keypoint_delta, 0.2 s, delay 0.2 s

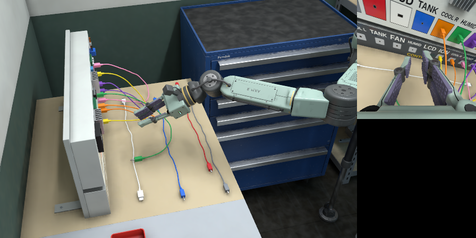R -133 768 976, -89 44 -9, -24 -30 92, 23. Base. Camera 914, -2 62 78, 100 3 0

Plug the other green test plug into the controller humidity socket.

R499570454499501503499499502 B500500500
